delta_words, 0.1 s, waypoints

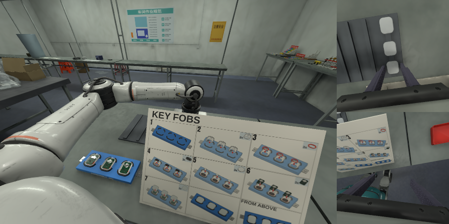R 292 189 2, 0 100 0, 85 0 -53, 128. L 84 416 356, 0 100 0, 97 0 -22, 54. Base. Camera 1261, 0 57 82, 100 0 0

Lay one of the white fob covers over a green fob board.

R right 0 L right 0 tipaway 0 close 14
